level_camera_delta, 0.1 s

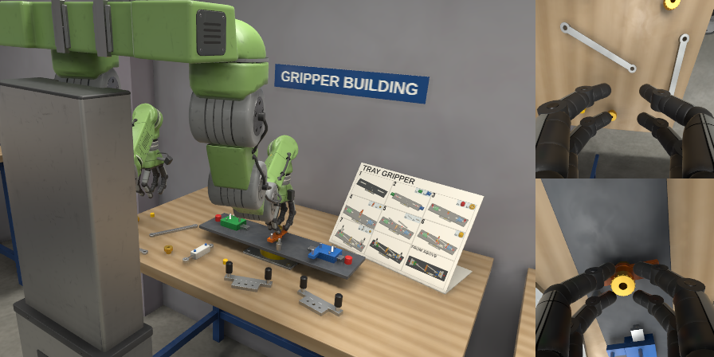R 58 585 1266, 0 100 -1, 68 1 73, 18, tips 19 -17 147, 18 17 147, -18 17 147, -18 -18 147. L -375 525 1378, 0 100 0, -47 0 -88, 30, tips 19 23 146, 18 -23 146, -18 -23 146, -18 23 147. Base. Camera 1534, 1 32 95, 100 -4 0

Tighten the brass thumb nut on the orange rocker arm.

R499499501500448500501t500500500i500500500m500500500r500501500 L500500500500500500499t500500500i500500500m500500500r500499500 B500500500
